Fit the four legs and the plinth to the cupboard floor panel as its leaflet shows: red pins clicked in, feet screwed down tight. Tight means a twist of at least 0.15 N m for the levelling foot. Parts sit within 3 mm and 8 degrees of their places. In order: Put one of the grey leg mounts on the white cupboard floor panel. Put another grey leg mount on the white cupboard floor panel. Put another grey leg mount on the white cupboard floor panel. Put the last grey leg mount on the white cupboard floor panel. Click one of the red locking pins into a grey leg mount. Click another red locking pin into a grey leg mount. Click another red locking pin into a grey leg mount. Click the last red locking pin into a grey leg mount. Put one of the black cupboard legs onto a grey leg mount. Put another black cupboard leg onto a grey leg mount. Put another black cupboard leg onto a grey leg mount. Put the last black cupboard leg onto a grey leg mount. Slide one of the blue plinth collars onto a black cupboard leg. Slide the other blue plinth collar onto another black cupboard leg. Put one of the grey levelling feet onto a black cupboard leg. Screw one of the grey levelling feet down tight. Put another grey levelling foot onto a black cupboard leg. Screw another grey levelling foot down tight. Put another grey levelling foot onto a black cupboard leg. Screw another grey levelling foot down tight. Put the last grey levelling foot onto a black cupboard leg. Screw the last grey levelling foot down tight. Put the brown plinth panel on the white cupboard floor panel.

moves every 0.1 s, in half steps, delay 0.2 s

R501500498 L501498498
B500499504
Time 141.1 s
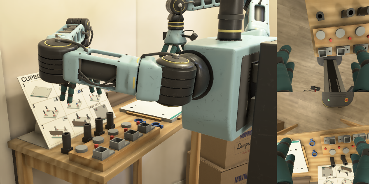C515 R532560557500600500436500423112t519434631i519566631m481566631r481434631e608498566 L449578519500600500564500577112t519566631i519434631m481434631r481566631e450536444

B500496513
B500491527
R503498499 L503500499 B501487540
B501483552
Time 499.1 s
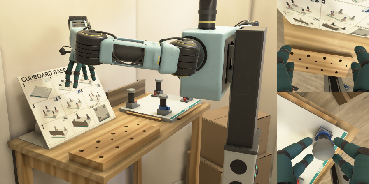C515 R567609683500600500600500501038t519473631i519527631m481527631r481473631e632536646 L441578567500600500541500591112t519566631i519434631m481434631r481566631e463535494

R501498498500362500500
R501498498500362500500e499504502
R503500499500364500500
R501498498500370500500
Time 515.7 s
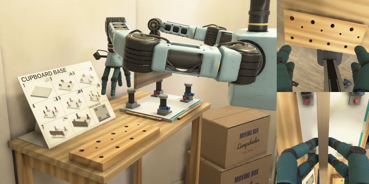C515 R520585670501600500584499445009t518488630i519513631m481513630r481487630e591542642 L478578542500600500541500591112t519566631i519434631m481434631r481566631e500535468

R507470492
R513446490
R530424477503500499500
R553414463
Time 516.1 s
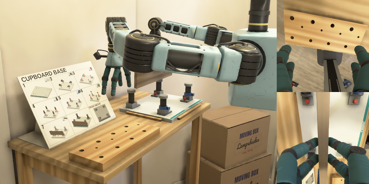C515 R521583670501600500584500445009t518488630i519513631m481513630r481487630e591542642 L478578541500600500541500591112t519566631i519434631m481434631r481566631e500535468

R582418444
R607430430501500498500
R624456419501500498500
R627482416501500496500
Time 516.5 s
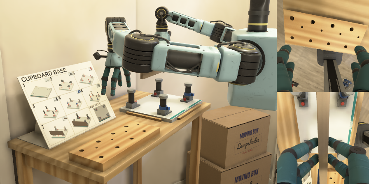C515 R530570663500600502584501445009t518488630i519513631m481513630r481487630e599539645 L478578541500600500541500591112t519566631i519434631m481434631r481566631e500535468

R617526421
R599570433500500496500
R567604455
R536620473500500496500
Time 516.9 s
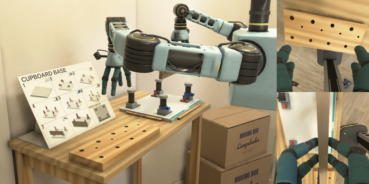C515 R551569650501600504584502445009t518488630i519513631m481513630r481487630e620540647 L478578541500600500541500591112t519566631i519434631m481434631r481566631e500535468

R514616486
R505602493
R504580495
R503560497
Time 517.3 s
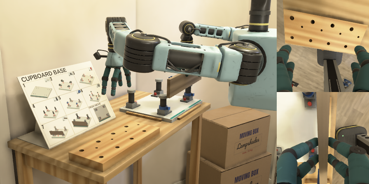C515 R558590646503600505584500445009t518488630i519513631m481513630r481487630e632543645 L478578541500600500541500591112t519566631i519434631m481434631r481566631e500535469

R504534495
R501514496
hold
hold
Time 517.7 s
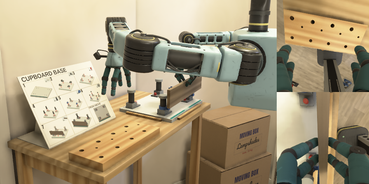C515 R558600646503600504584500445009t518488630i519513631m481513630r481487630e633545645 L478578541500600500541500591112t519566631i519434631m481434631r481566631e500535468

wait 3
R501496498
R496500500501498498500
R493502502500498496500
R490504503
R493502502
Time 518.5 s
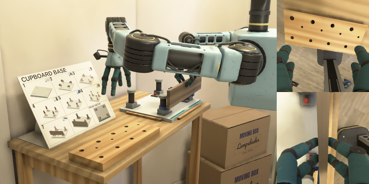C515 R558601646503600504584500445009t518488630i519513631m481513630r481487630e633545645 L478578541500600500541500591112t519566631i519434631m481434631r481566631e500535468

R496504500
R501506498
R503508499
R503508497
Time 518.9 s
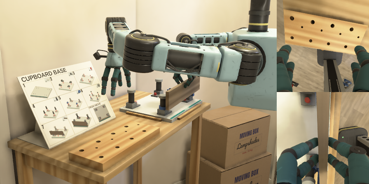C515 R556602647505600504584498446009t518488630i519513631m481513630r481487630e630545645 L478578541500600500541500591112t519566631i519434631m481434631r481566631e500535468

R501508498i500465478m500466477
R501506496
R501504498
R501502496
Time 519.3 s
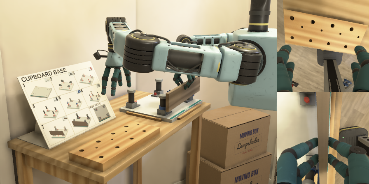C515 R556604647505600504584498446009t518488630i519513631m481513630r481487630e630546645 L478578541500600500541500591112t519566631i519434631m481434631r481566631e500535468

R503502499499500502500
R503504499497500503500
R504504501
R504504501497500501500
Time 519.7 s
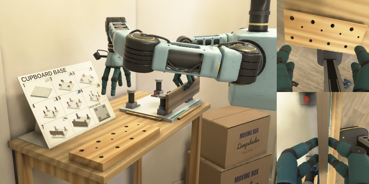C515 R556606647505600504584498446009t518488630i519513631m481513630r481487630e630546645 L478578541500600500541500591112t519566631i519434631m481434631r481566631e500535468

R504504501497500501500
hold
hold
hold
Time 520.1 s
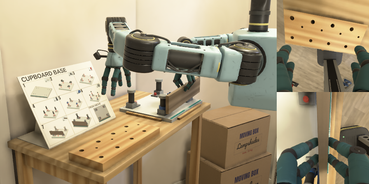C515 R557607647504600502584498446009t518488630i519513631m481513630r481487630e631546645 L478578541500600500541500591112t519566631i519434631m481434631r481566631e500535468

R503488499
R503480499
R501472498
R501470496
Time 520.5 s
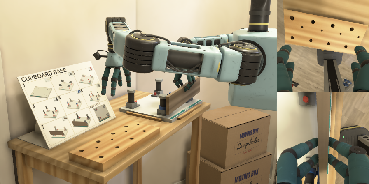C515 R557607647504600502584498446009t518488630i519513631m481513630r481487630e631546645 L478578541500600500541500591112t519566631i519434631m481434631r481566631e500535469

R501468496
R501466496
R500456496
R500444494503500499500
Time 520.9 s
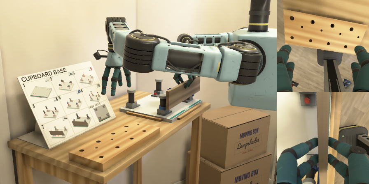C515 R557602648503600502584498446009t518488630i519513631m481513630r481487630e632545645 L478578541500600500541500591112t519566631i519434631m481434631r481566631e500535468

R498436493
R500434494t500521490m500466476r500533478
R498432493503500499500
R498436493503500497500
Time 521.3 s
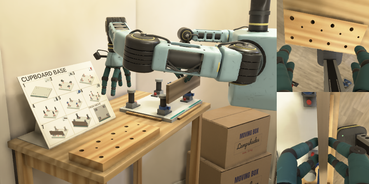C515 R557594647504600502584498446009t518488630i519513631m481513630r481487630e631544645 L478578541500600500541500591112t519566631i519434631m481434631r481566631e500535468

R500454496
hold
hold
R501496496
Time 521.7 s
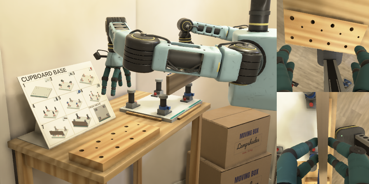C515 R556583647505600504584498446009t518487631i519513631m481513630r481487630e629543646 L478578541500600500541500591112t519566631i519434631m481434631r481566631e500535468

hold
R501500496
R502518494
R505542493
R505556493
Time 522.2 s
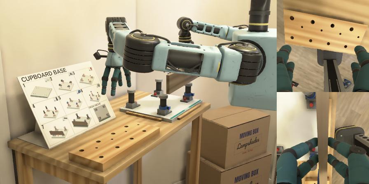C515 R556583647505600504584498446009t518487631i519513631m481513630r481487630e629543646 L478578541500600500541500591112t519566631i519434631m481434631r481566631e500535468

R505562493
R505560493
R507558494
R505538493
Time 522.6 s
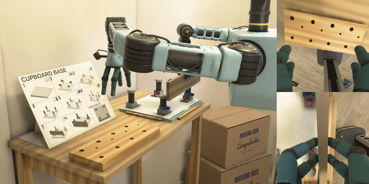C515 R557592646505600504584498446009t518487631i519513631m481513630r481487630e630544645 L478578541500600500541500591112t519566631i519434631m481434631r481566631e500535468

hold
R501500496
hold
hold
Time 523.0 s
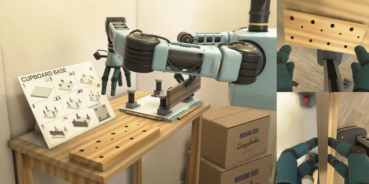C515 R557600646505600504584498446009t518487631i519513631m481513630r481487630e631545645 L478578541500600500541500591112t519566631i519434631m481434631r481566631e500535468

hold
hold
R501496498
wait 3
R499496497
R496500500502502501500
R495502502
R496504500
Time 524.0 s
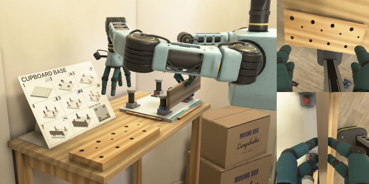C515 R557601646505600504584498446009t518487631i519513631m481513630r481487630e631545645 L478578541500600500541500591112t519566631i519434631m481434631r481566631e500535468

R498506499502500501500
R499508497
R501508498
R501508496
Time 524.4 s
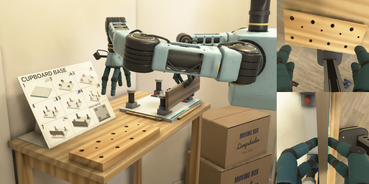C515 R556602647505600505584499445009t518487631i519513631m481513630r481487630e630546645 L478578541500600500541500591112t519566631i519434631m481434631r481566631e500535468

R503508499
R503508499
R501506498500500500500
R501496496
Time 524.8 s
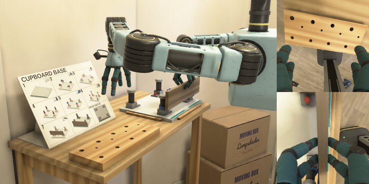C515 R556604647504600504584499445009t518487631i519513631m481513630r481487630e630546645 L478578541500600500541500591112t519566631i519434631m481434631r481566631e500535468

hold
hold
hold
hold
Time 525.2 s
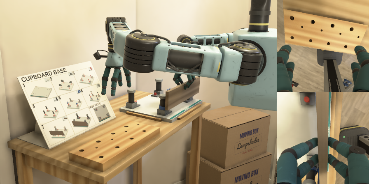C515 R556604647504600504584499445009t518487631i519513631m481513630r481487630e631546645 L478578541500600500541500591112t519566631i519434631m481434631r481566631e500535469

hold
R499488497
R499480497
R501474498
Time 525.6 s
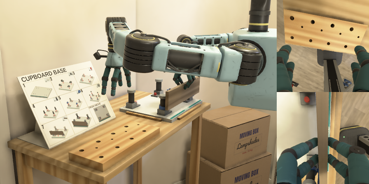C515 R556604647504600504584499445009t518487631i519513631m481513630r481487630e631546645 L478578541500600500541500591112t519566631i519434631m481434631r481566631e500535468

R501468496
R501456496
R502444494503500499500
R501436496
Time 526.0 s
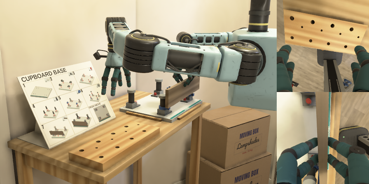C515 R556600647504600504584499445009t518487631i519513631m481513630r481487630e631546645 L478578541500600500541500591112t519566631i519434631m481434631r481566631e500535468

R501434496503500499500
R501434496
R501438496
R501454496
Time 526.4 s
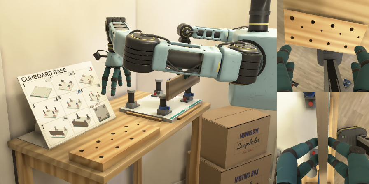C515 R556589647504600506584499445009t518487631i519513631m481513630r481487630e630544645 L478578541500600500541500591112t519566631i519434631m481434631r481566631e500535468

hold
hold
hold
R501520496
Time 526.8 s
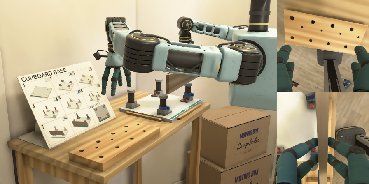C515 R556583646505600506584499445009t518487631i519513631m481513630r481487630e629544646 L478578541500600500541500591112t519566631i519434631m481434631r481566631e500535468

R504542495
R507558494
R507562494
R507562494
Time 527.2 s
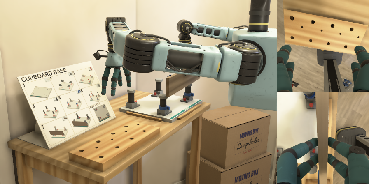C515 R556587646505600506584499445009t518487631i519513631m481513630r481487630e629544646 L478578541500600500541500591112t519566631i519434631m481434631r481566631e500535468

R507558494
R506538496i500466478m500467478
R504516495
hold
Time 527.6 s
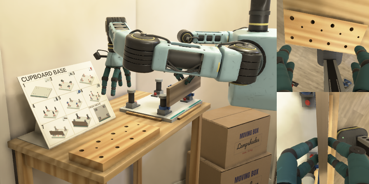C515 R557599646505600506584499445009t518487631i519513631m481513630r481487630e631545645 L478578541500600500541500591112t519566631i519434631m481434631r481566631e500535468

hold
hold
R501496498
R496500499
R494502500503500499500
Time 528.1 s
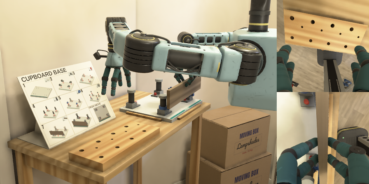C515 R557600646505600506584499445009t518487631i519513631m481513630r481487630e632545645 L478578541500600500541500591112t519566631i519434631m481434631r481566631e500535468

R492504499
R494504500
R496504499
R499506497
